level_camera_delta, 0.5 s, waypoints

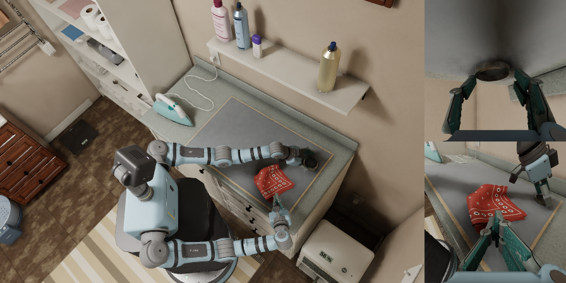R 41 1401 485, -3 44 90, 99 -12 10, 0. L 222 1419 669, 71 70 4, 6 -11 99, 75. Camera 2319, -16 85 50, 98 18 0

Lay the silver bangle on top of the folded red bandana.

R500500500 L499504500500500500493
